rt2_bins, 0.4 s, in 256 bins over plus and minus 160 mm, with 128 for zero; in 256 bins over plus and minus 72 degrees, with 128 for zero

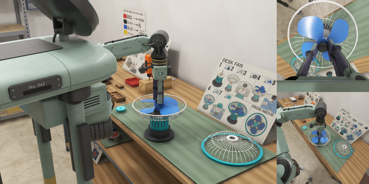R 587 58 189, 0 0 -100, 59 81 0, 32. Base. Camera -253 -829 704, 59 72 -37, 77 -64 -2

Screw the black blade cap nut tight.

0 128 128 128 127 128 47 213 128 128 128
